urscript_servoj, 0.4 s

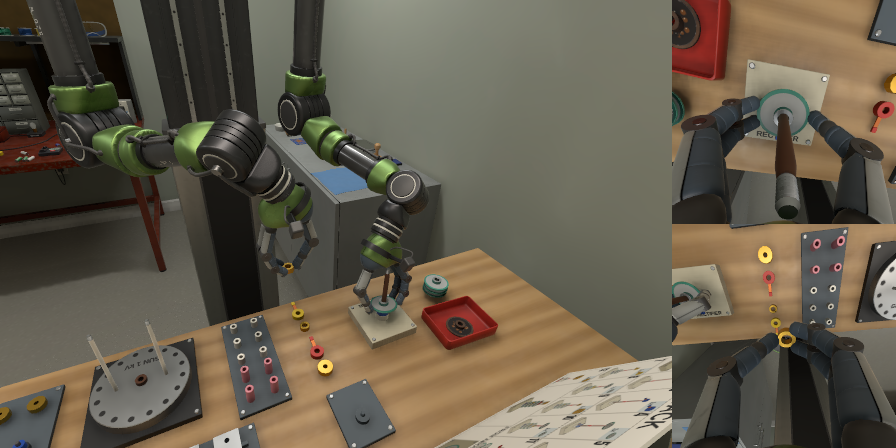R joints -36 -6 109 32 -79 126, 354 53 193, 0 0 -100, 1 -100 0, 12, tips 0 -14 146, 12 15 146, -12 14 146. L joints 19 -15 95 42 -82 64, 392 242 64, 22 2 -98, 9 -100 0, 52, tips 0 35 146, 12 -34 147, -12 -33 146. Torso joints 830. Base. Camera 821 -75 561, -78 37 -51, 41 91 3
servoj([-0.6362, -0.1053, 1.9048, 0.5608, -1.3720, 2.2074]) # right
rq_move(232) # right
set_thumb([0.000, -0.014, 0.146]) # right
set_index([0.012, 0.015, 0.146]) # right
set_middle([-0.012, 0.014, 0.146]) # right
servoj([0.3290, -0.2599, 1.6511, 0.7369, -1.4247, 1.1247]) # left
rq_move(151) # left
set_thumb([0.000, 0.035, 0.146]) # left
set_index([0.012, -0.034, 0.147]) # left
set_middle([-0.012, -0.033, 0.146]) # left
set_torso([0.830])
set_base([0.000, 0.000, 0.0000])

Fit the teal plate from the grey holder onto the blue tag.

servoj([-0.6353, -0.1039, 1.9031, 0.5612, -1.3724, 2.2067]) # right
rq_move(255) # right
set_thumb([0.000, -0.006, 0.143]) # right
set_index([0.012, 0.007, 0.144]) # right
set_middle([-0.012, 0.008, 0.144]) # right
servoj([0.3318, -0.2648, 1.6201, 0.7460, -1.3824, 1.0812]) # left
rq_move(181) # left
set_thumb([0.000, 0.032, 0.145]) # left
set_index([0.012, -0.030, 0.146]) # left
set_middle([-0.012, -0.031, 0.146]) # left
